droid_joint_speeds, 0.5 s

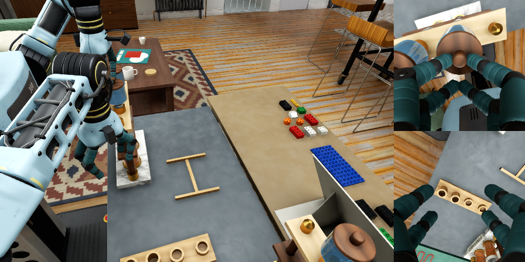R joints 131 63 -98 131 124 -100 39, 312 -200 312, -1 0 -100, 86 50 -1, 58, tips 19 -37 131, 19 37 131, -19 37 131, -19 -37 131. L joints 139 28 -94 108 -43 95 -25, 312 47 388, 0 1 -100, -26 -97 -1, 13, tips 19 15 130, 19 -14 130, -19 -7 130, -19 6 129. Torso joints 582. Base. Camera 405 -601 731, 20 72 -67, 97 -25 2

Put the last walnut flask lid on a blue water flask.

[0.00, 0.00, 0.00, 0.00, 0.00, 0.00, 0.00, 0.48, 0.000, 0.000, 0.000, 0.000, 0.000, 0.000, 0.000, 0.000, 0.000, 0.000, 0.000, 0.000, 0.00, 0.00, 0.00, 0.00, 0.00, 0.00, 0.00, 0.76, 0.000, 0.015, 0.001, 0.000, -0.016, 0.001, 0.000, -0.029, 0.003, 0.000, 0.031, 0.003, 0.000, 0.000, 0.000, 0.000]
